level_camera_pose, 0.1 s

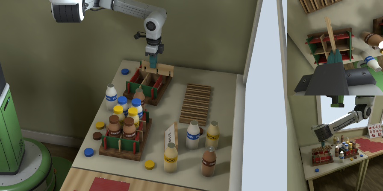R 43 1061 1553, 0 100 0, -33 0 -94, 5. Base. Camera 2029, 0 63 78, 100 0 0
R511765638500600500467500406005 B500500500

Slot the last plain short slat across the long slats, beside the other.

R500766641500600500464500407000
